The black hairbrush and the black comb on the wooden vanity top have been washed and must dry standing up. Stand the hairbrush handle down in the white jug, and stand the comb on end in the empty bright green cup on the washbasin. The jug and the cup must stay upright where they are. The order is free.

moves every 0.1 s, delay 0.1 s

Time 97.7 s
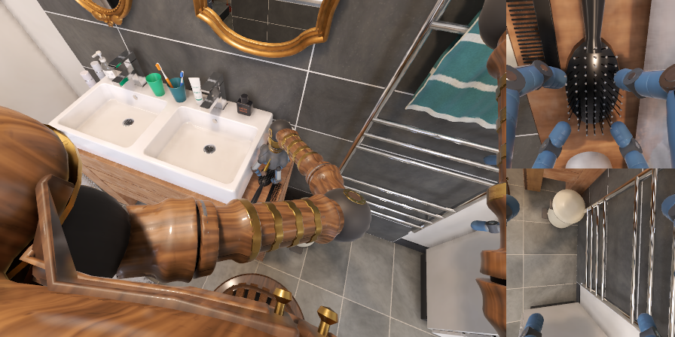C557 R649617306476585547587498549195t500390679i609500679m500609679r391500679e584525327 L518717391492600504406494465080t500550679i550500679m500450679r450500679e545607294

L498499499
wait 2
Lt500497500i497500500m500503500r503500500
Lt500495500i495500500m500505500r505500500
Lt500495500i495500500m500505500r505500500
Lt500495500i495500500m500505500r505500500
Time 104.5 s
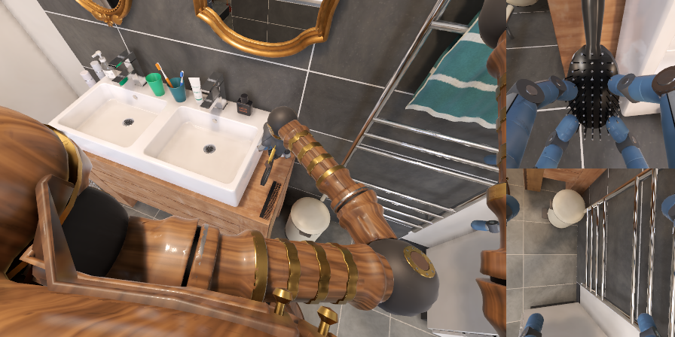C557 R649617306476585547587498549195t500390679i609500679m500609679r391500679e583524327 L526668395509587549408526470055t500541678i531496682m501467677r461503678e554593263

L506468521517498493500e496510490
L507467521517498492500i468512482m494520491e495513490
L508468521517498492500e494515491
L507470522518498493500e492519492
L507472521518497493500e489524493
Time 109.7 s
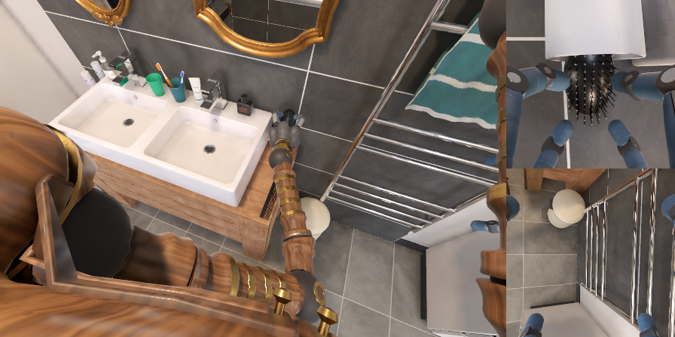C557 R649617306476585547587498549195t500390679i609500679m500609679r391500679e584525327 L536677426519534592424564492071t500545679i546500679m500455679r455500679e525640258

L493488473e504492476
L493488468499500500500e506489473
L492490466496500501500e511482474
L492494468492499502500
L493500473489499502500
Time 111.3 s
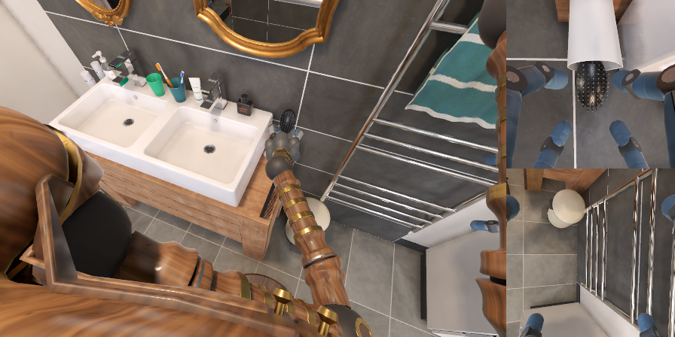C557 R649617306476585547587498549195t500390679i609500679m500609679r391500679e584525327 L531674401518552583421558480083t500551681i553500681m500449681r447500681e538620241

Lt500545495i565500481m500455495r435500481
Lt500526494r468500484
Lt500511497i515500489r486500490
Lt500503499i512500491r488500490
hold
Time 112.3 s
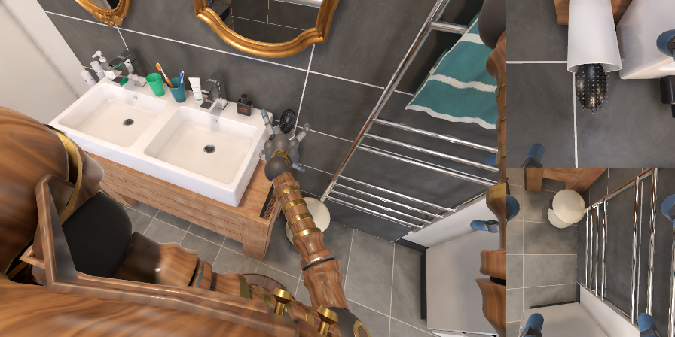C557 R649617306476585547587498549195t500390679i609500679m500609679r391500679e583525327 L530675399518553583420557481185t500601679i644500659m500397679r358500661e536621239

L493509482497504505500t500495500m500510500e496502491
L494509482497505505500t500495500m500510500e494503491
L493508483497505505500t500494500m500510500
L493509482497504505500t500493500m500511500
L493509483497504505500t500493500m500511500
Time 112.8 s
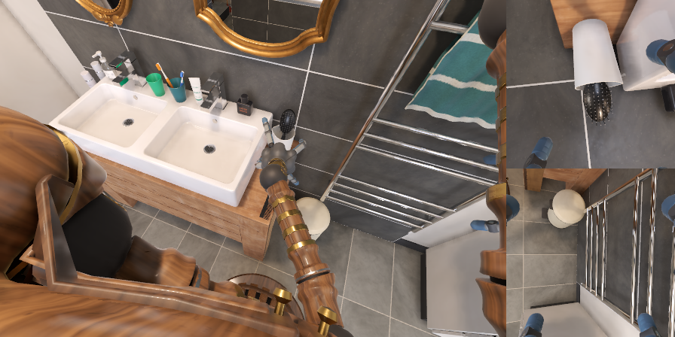C557 R649617306476585547587498549195t500390679i609500679m500609679r391500679e584525327 L528680389519560578413547486158t500591679i644500659m500413679r358500661e533623233

L494508483497505505500t500493500m500511500
L493508483497505505500t500493500m500511500
L494508483497505505500t500492500m500511500e501496495
L494508484497504505500t500492500m500512500e509488498
L494509483497504505500t500492500m500512500e511485499
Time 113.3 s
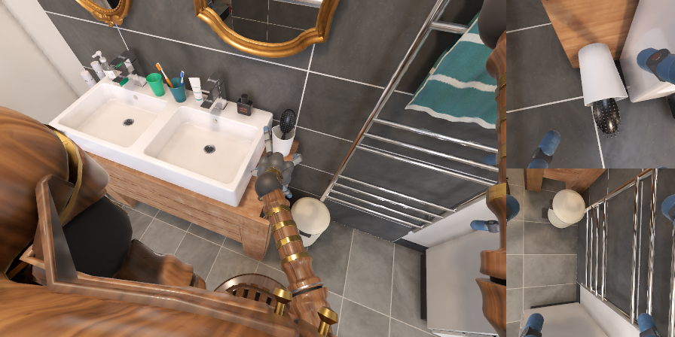C557 R649617306476585547587498549195t500390679i609500679m500609679r391500679e584525327 L525685380520565573408538491129t500579679i644500659m500430679r358500661e529624227

L494508483497505504500t500492500m500512500e511484500
L494508484497505504500t500490500m500513500e512483502
L493507485497505505500t500488500m500513500e512484503
L493508484497505505500t500488500m500513495e508488501
L494508484497504505500t500488500m500513489e506490499
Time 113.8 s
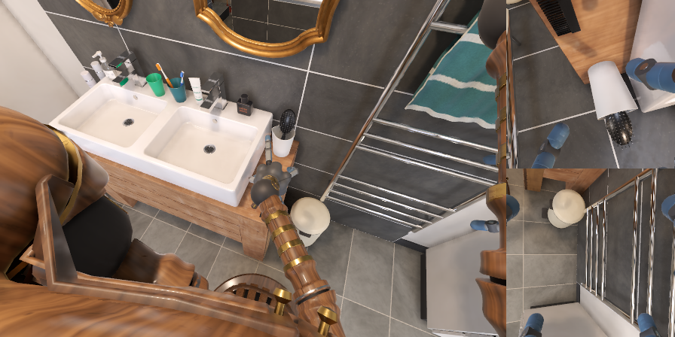C557 R649617306476585547587498549195t500390679i609500679m500609679r391500679e584525327 L522690371520571568404529499096t500564679i644500659m500449679r358500661e534616225

L494508484497504505500t500487500e508488501
L494507484497505505500t500487496m500505493e507490501
L494507485497505505500t500487491m500503496e505492500
L494508485497505505500t500489488m500502497e507489502
L494508485497505504500t500496494e507489502
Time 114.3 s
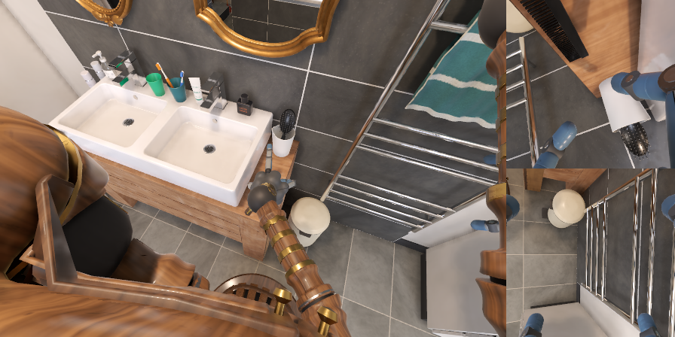C557 R649617306476585547587498549195t500390679i609500679m500609679r391500679e583525327 L519695362519576562402520506060t500542675i644500659m500463667r358500661e536612224

L494508485497505504500t500497496e501496498
L494508485498506505500t500498501i500500499m500505498r498500498e497501495
L494508485498506505500t500500501i502500498m500499500r496500497e499499497
L494508486498505504500t500499499i502500498m500502499e505493502
L494508486498505504500t500500497i503500497m500498501e505493502
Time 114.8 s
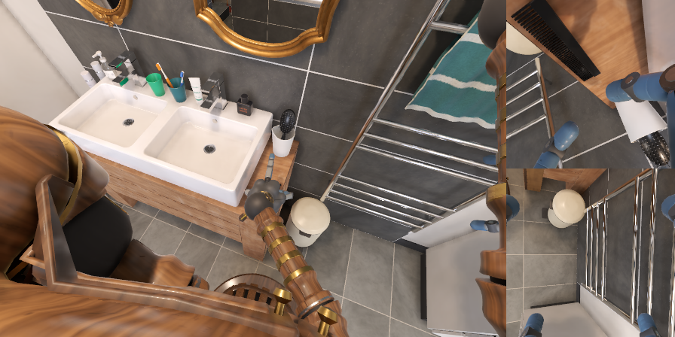C557 R649617306476585547587498549195t500390679i609500679m500609679r391500679e584525327 L517700354519580556402511516050t500536669i642500661m500467665r358500661e536610221

L494509486497506504500i505500496e500499498
L494509486498506504500e495504495
L494509486498506504500i504500496e496502495
L493511486499506504500i501500499e501498500
L493512486499506503500e501499500
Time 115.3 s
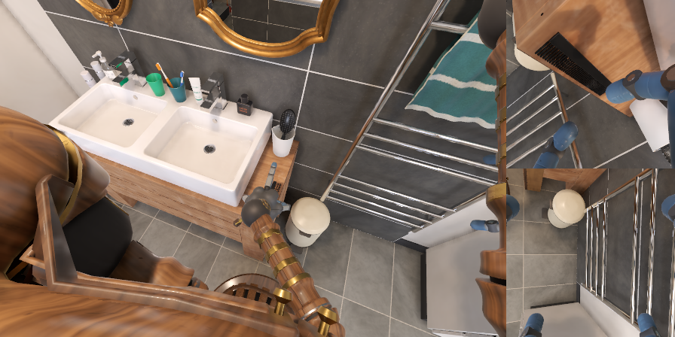C557 R649617306476585547587498549195t500390679i609500679m500609679r391500679e583525327 L514705346518584551404504527052t500536666i646500657m500465666r354500658e535609219

L494514486499506502500e497503498
L495514488500506502500e498502499
L496511491501504501500e500501501
L498505495e501500502
Le502499503
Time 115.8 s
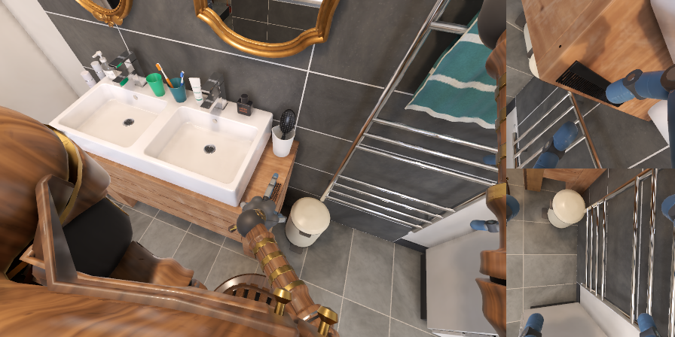C557 R649617306476585547587498549195t500390679i609500679m500609679r391500679e584525327 L512712340520585550407500537052t500536666i646500657m500465666r354500658e534610217

hold
hold
hold
L501506505500501500500
L503512510
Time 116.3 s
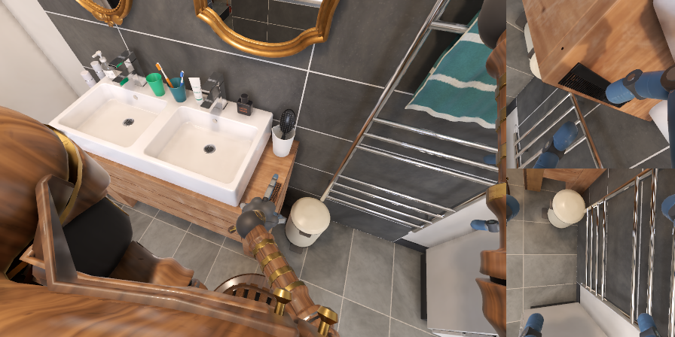C557 R649617306476585547587498549195t500390679i609500679m500609679r391500679e583525327 L512712340520585549407500537052t500536666i646500657m500465666r354500658e534609217

L504517513
L505520513e502511518
L503518510
L501515505500500500500
L500514501
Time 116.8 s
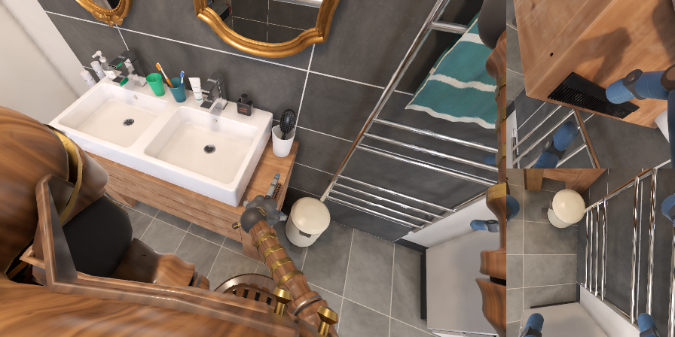C557 R649617306476585547587498549195t500390679i609500679m500609679r391500679e583525327 L514722346520585549407500538052t500536666i646500657m500465666r354500658e534616224

L499512500
L499507500
hold
Lm501499500
hold
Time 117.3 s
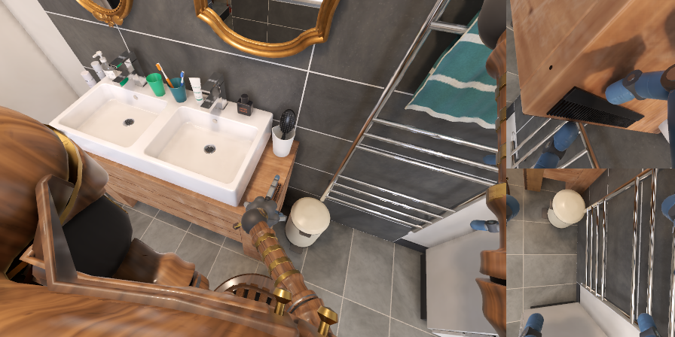C557 R649617306476585547587498549195t500390679i609500679m500609679r391500679e584525328 L515726347520585549407500538051t500535665i646500657m499465665r354500658e533619226

Lt500498499m501502498
Lt500495499m501505498
hold
Lm500504499
Lt500499500m500505500
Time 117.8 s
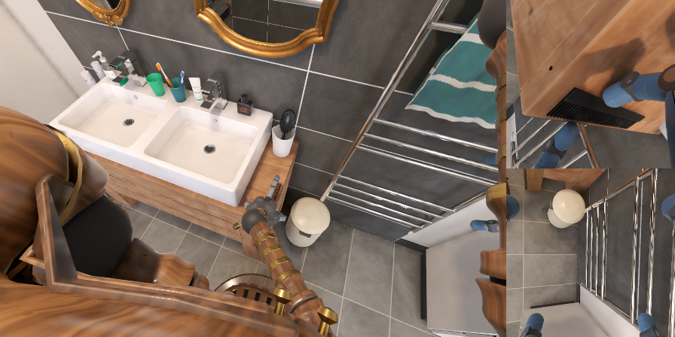C557 R649617306476585547587498549195t500390679i609500679m500609679r391500679e584525327 L514726347520585549407500538044t500531663i646500657m500468663r354500658e532619225

Lm500505500
Lt500499500m500505500
Lt500496500m501505500
L499500499t500495500m501505500
Lt500498499i499500501m501504498
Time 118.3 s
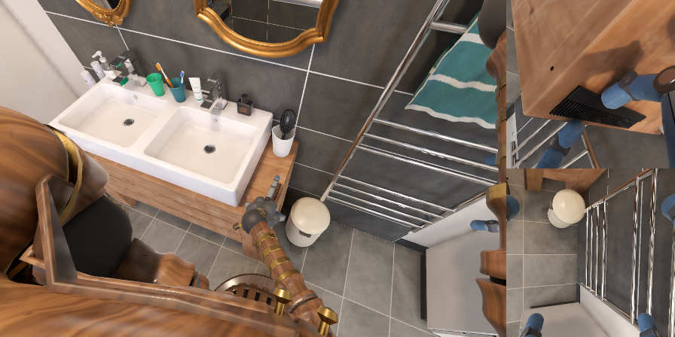C557 R649617306476585547587498549195t500390679i609500679m500609679r391500679e584525327 L515727347520585549407500538036t500529663i646500657m499475663r354500658e532619225

Lt500492494i495500504m500513491r505500504
Lt500487490i493500506m501521484r507500506
Lt500485489i492500506m501523482r508500506
Lt500484489i492500506m501524482r508500506
Li492500506r508500506
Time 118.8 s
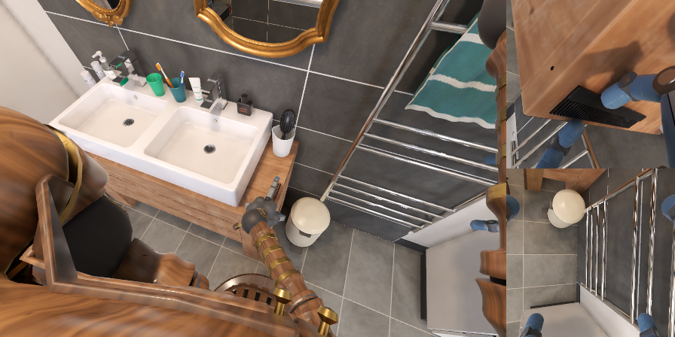C557 R649617306476585547587498549195t500390679i609500679m500609679r391500679e584525327 L515726347520585549407500538035t500529663i640500663m499475663r360500663e532619225

Li492500505r508500505
Li492500505r508500505
L499500499i492500505r508500505
L499495499i492500505r508500505
L499489500i491500505r509500505
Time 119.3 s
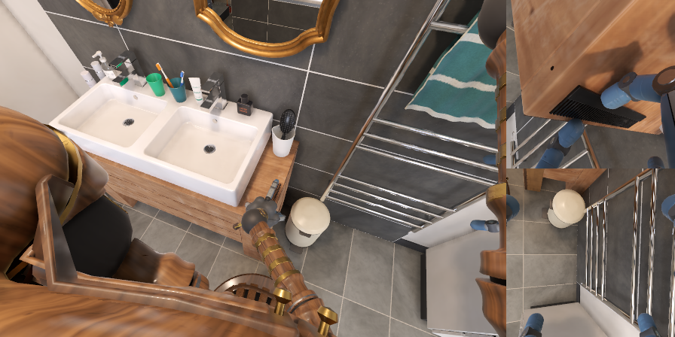C557 R649617306476585547587498549195t500390679i609500679m500609679r391500679e584525327 L515726347520585549407500538035t500529663i627500671m500475663r373500671e532619225

L500484500t500487492i492500504m500519487r508500504e508489502
L501479500t500491494i493500503m500514491r507500503
L502470501t500492495i495500502m500512492r505500502
L503463502e514478501
L503458503t500491495m501513492e517473503
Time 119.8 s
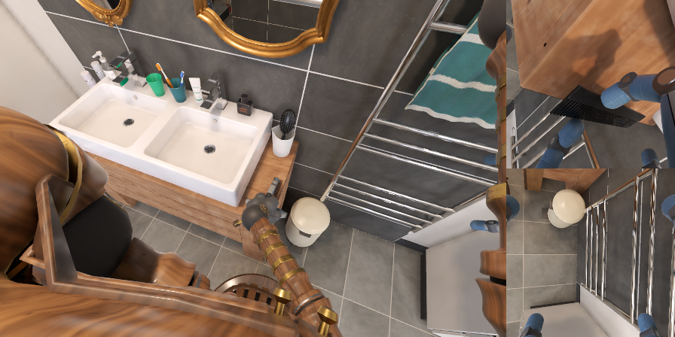C557 R649617306476585547587498549195t500390679i609500679m500609679r391500679e584525327 L515716347520585549407500538035t500529663i616500677m499475663r384500677e536613224

L503457503t500490493m501515490e516473503
L502464502t500488492m500518488r499500500e512478502
L501475501t500487491i501500500m500520486
L500487500t500485490m500522484
Lt500488492i499500500m500517488r502500500
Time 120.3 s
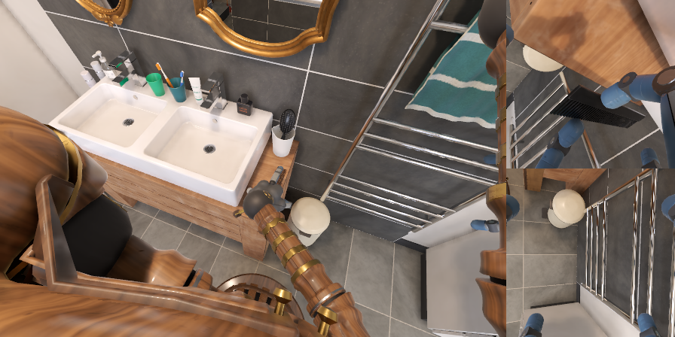C557 R649617306476585547587498549195t500390679i609500679m500609679r391500679e583525327 L517696348520585549407500538035t500529663i615500677m500475663r384500677e542600224

Lt500492495i497500501m500512493r503500501
Li499500500r501500500
hold
hold
L498494506499497498500
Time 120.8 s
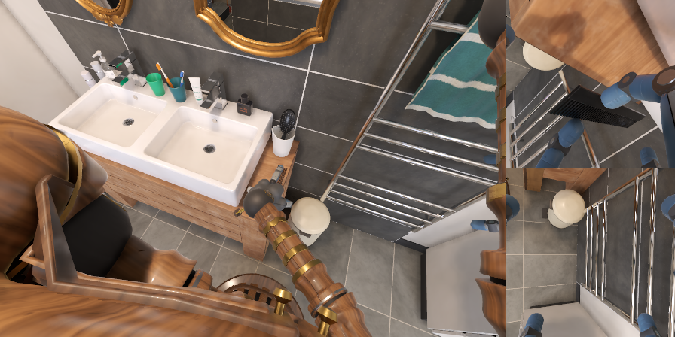C557 R649617306476585547587498549195t500390679i609500679m500609679r391500679e583525327 L517695348520585549407500538035t500529663i614500677m500475663r386500678e543600224

L496489514498494496500
L495484523496490495500e521483539
L495479530496487493500e520484543
L493476532495486492500e515491541
L490476531495485492500t500490494i501500500m500514491r499500500
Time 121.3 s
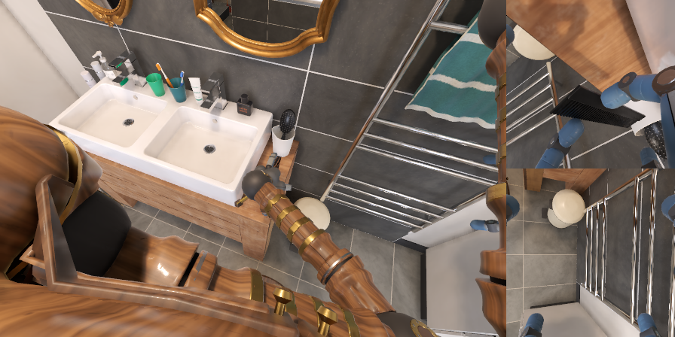C557 R649617306476585547587498549195t500390679i609500679m500609679r391500679e583525327 L516688359520586547403511521035t500529663i614500677m500475663r386500677e550595238

L488475530496485491500t500489493m500517489
L487475529496485491500t500487491m500519487
L486476527496484491500t500486490m500521485e511470552
L484478526497484491500t500484489m500523483e508469550
L482478525497485492500m500524482
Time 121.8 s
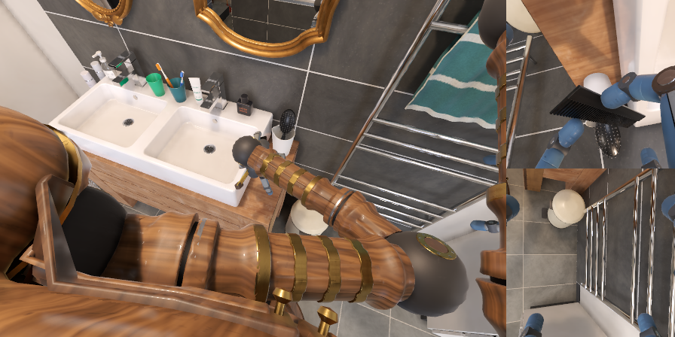C557 R649617306476585547587498549195t500390679i609500679m500609679r391500679e584525327 L510675376520586546404528490035t500529663i615500677m499475663r385500677e557583264

L481478523497485492500
L479479522497484491500t500484488e498490536
L478479521497484491500e496495533
L476480520498485491500e496487536
L476480520498485491500
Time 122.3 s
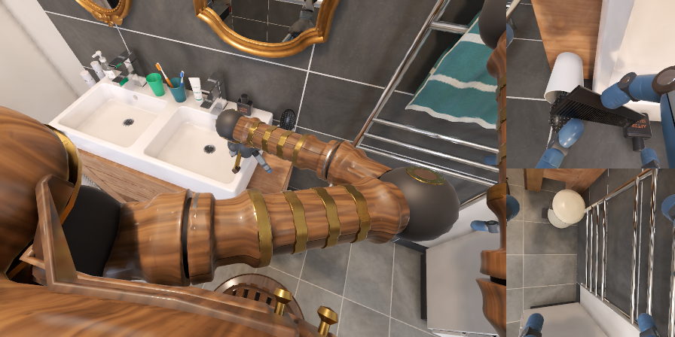C557 R649617306476585547587498549195t500390679i609500679m500609679r391500679e584525327 L499663388521586547417541461035t500529663i615500677m499475663r385500677e557573285

L474481519498485490500
L473482519498485490500e489476543
L471483518499485491500e486476542
L471482517499485490500
L470482516499484490500
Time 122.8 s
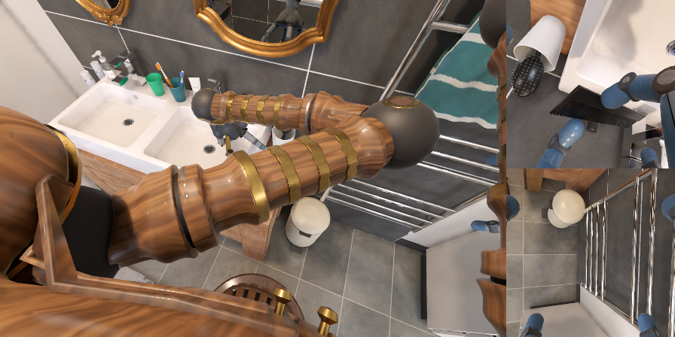C557 R649617306476585547587498549195t500390679i609500679m500609679r391500679e584524327 L485653399522584550441552439035t500529663i615500677m499475663r385500677e552560308

L468483517499485490500e480480539
L468485517499486490500e477479540
L467485517499485489500
L466486516500485489500
L466486516500486489500e472484535
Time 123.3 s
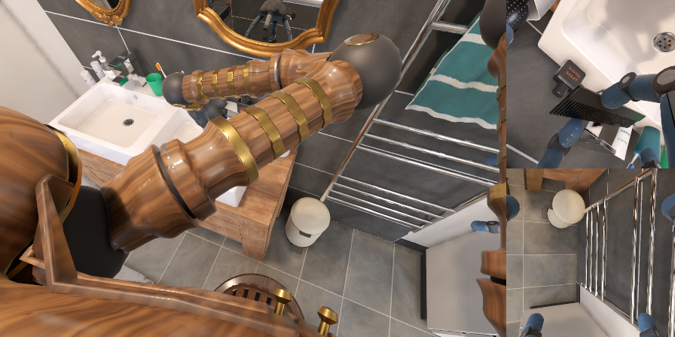C557 R649617305476585547587498549195t500390679i609500679m500609679r391500679e584525326 L468644409523580555473560425035t500529663i615500677m499475663r385500677e541549329

L465487517500486489500e469482535
L464487518500486488500e466484535
L464488518501487488500e465487533
L464488518501487488500e462487531
L463489518501487487500e462488529
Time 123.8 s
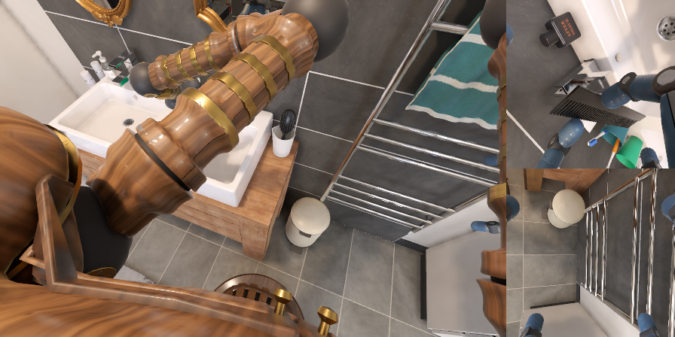C557 R649617305476585547587498549195t500390679i609500679m500609679r391500679e584525326 L449638419525575562507562422035t500529663i615500677m499475663r385500677e523540348

L463489519501487487500e461490527
L463490520501487487500e460491525
L463490521501488487500e459491523
L463491521502489487500e458493521
L463491522502489486500e458494519
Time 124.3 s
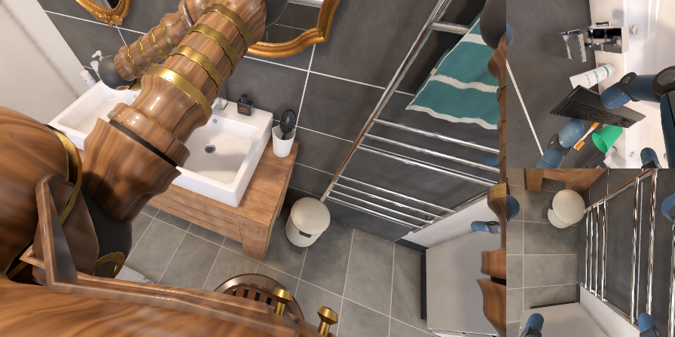C557 R649617305476585547587498549195t500390679i609500679m500609679r391500679e585524326 L430632431527567569541557429035t500529663i615500677m499475663r385500677e501534363

L464491523502489485500e458495517
L463492524502489485500e456499516
L463493525502490486500e456500514
L463494527502490486500e456501512
L464494528503490485500e457508511
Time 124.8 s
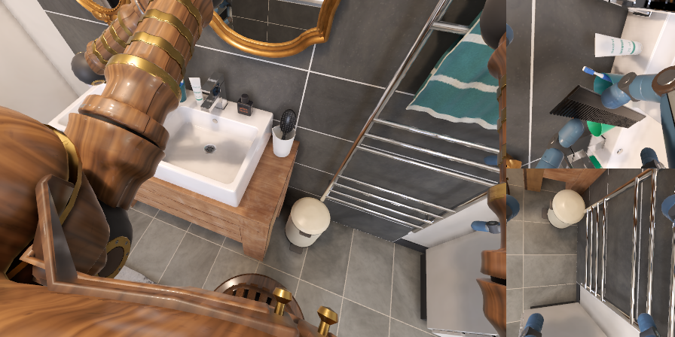C558 R649617305476585547587498549195t500390679i609500679m500609679r391500679e585525326 L410628445530557577569543441035t500529663i615500677m499475663r385500677e476531372

L464494529503491484500e464521511
L465495530503491484500
L466496531503492484500
L466497532503492484500
L466496534503492484500
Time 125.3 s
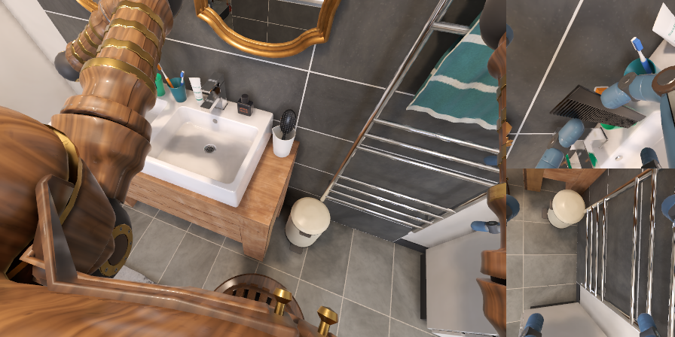C558 R649617305476585547587498549195t500390679i609500679m500609679r391500679e585525326 L390626463533543584587520455035t500529663i615500677m499475663r385500677e453538377

L468497534503493485500e464529503
L472499532503494486500
L482504524503496490500e476528500
L491508515502497495500e490529501
L498506507501498498500
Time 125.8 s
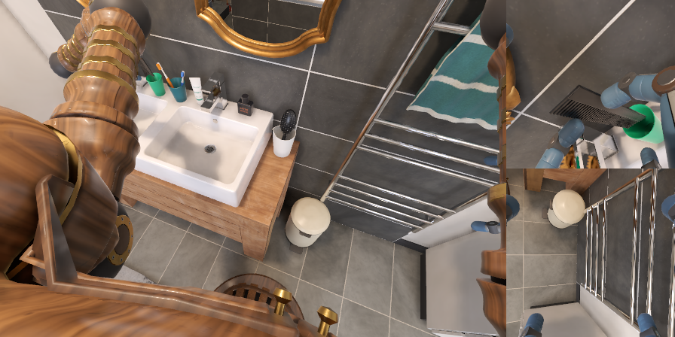C558 R650617305476585547587498549195t500390679i609500679m500609679r391500679e586524326 L375626480534532588593499464035t500529663i615500677m499475663r385500677e434550377

hold
Lt500485489m501522484
Lt500489492i498500501m501517489r502500501
Lt500492495m501512493
Li499500500r501500500
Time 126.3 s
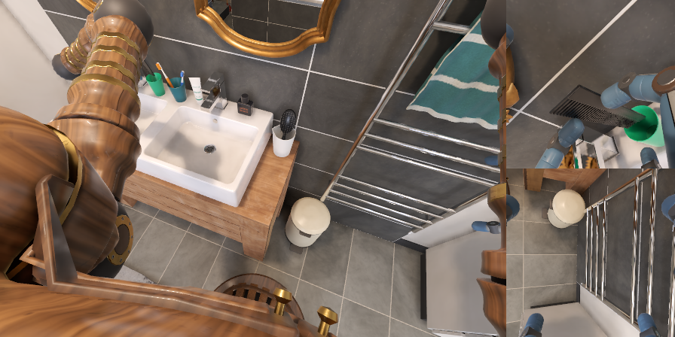C558 R649617305476585547587498549195t500390679i609500679m500609679r391500679e585525326 L375627482533531589594498466035t500529663i615500678m500475664r386500678e433554378

L502499498
L503499498i501500499r499500499
hold
hold
hold
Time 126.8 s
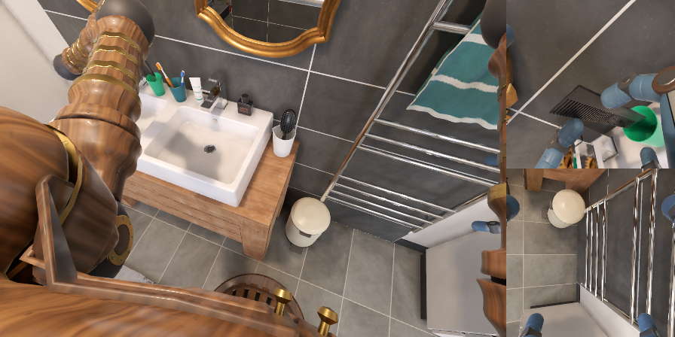C558 R650616305476585547587498549195t500390679i609500679m500609679r391500679e585524326 L376627482533531589594498466035t500529663i614500677m500475664r386500677e434554378

hold
L501505498501499500500
L502513499501499499500
L502520500501499499500
L501524500
L501527499
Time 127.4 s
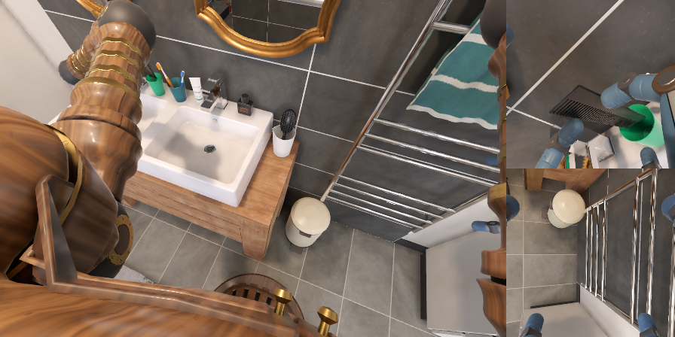C558 R649616305476585547587498549195t500390679i609500679m500609679r391500679e585524326 L376633482533530590594498467035t500529663i615500677m500475664r386500677e433559378

L501525500e499529498
L501519499e502527498
L502514498t500491494i501500500m500513491r499500500e500517498
L502511499t500492495m500512492
L501511499
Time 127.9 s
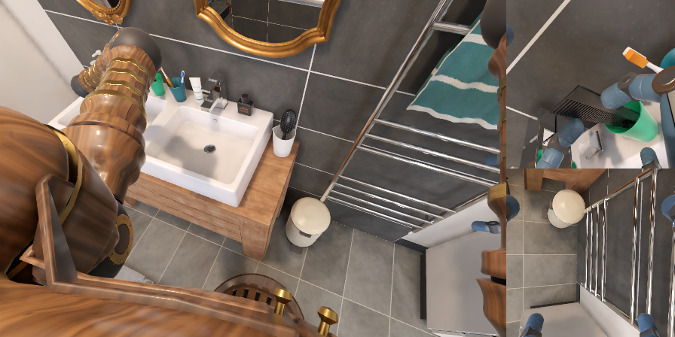C558 R650617305476585547587498549195t500390679i609500679m500609679r391500679e585525326 L376646483532530590594498467035t500529663i615500677m500475664r385500677e432570377

L501512498
L500510498
L500506499
hold
L501498498
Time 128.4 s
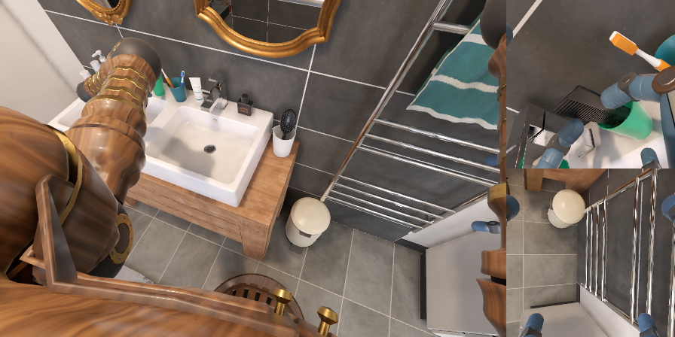C558 R650617305476585547587498549195t500390679i609500679m500609679r391500679e585525326 L376652483532530590594498467035t500529663i616500677m500475664r384500677e430575376

hold
hold
hold
hold
L501497498
L501497498
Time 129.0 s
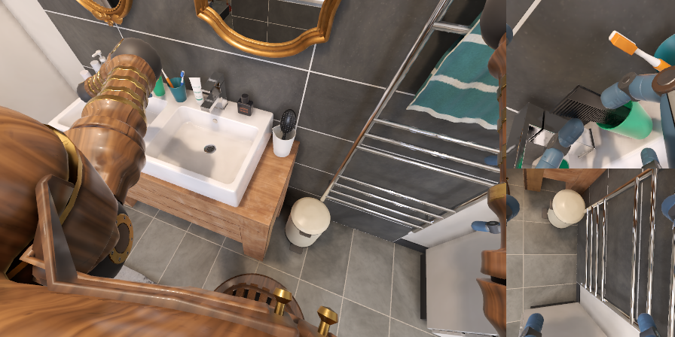C558 R649617305476585547587498549195t500390679i609500679m500609679r391500679e585525326 L376652483532530590594498467035t500529663i616500677m500475664r384500677e431575376

hold
hold
Lt500496497m500506496
Lt500499500m500501500
Lt500501500m500499500
Lt500502500m500498500
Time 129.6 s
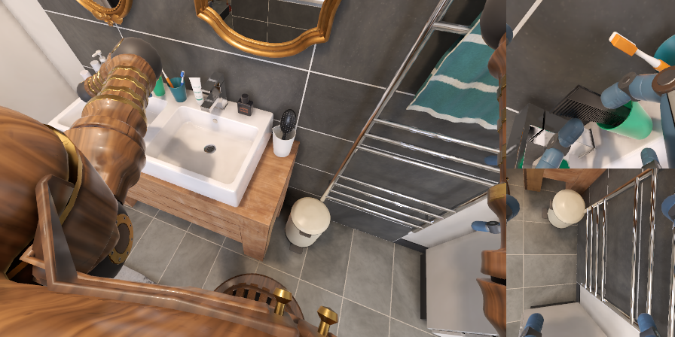C558 R649617305476585547587498549195t500390679i609500679m500609679r391500679e585525326 L376652483532530590594498467035t500529663i616500677m500474664r384500677e431575376

Lt500503500m500497500
Lt500506501i513500494m500492499r487500494
L500498498t500508506i519500489m500487506r483500491
Lt500512514i518500489m500485513r483500490
Lt500515513i514500490m500485513r486500490
